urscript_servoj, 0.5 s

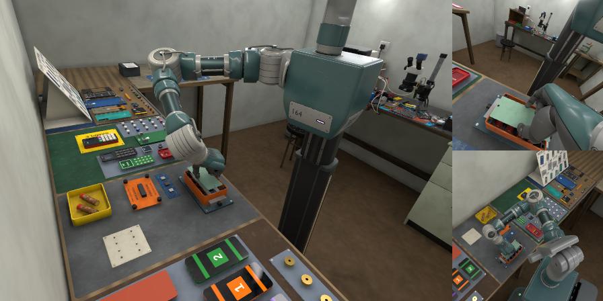R joints 84 48 -107 112 -68 96 81, 317 -182 78, -9 -29 -95, -98 21 3, 22, tips 15 20 124, 16 71 126, 7 44 66, -10 42 59, -21 40 54. Torso joints 742. Base. Camera 792 326 591, -63 -57 -52, -70 71 8
servoj([1.4618, 0.8304, -1.8611, 1.9591, -1.1823, 1.6748, 1.4185])
rq_move(196)
set_thumb([0.015, 0.020, 0.124])
set_index([0.016, 0.071, 0.126])
set_middle([0.007, 0.044, 0.066])
set_ring([-0.010, 0.042, 0.059])
set_little([-0.021, 0.040, 0.054])
set_torso([0.742])
set_base([0.000, 0.000, 0.0000])

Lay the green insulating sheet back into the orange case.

servoj([1.4387, 0.8331, -1.8731, 1.9564, -1.2092, 1.6577, 1.4058])
rq_move(236)
set_thumb([0.015, 0.024, 0.123])
set_index([0.016, 0.067, 0.125])
set_little([-0.022, 0.040, 0.054])
set_base([0.000, 0.000, 0.0002])
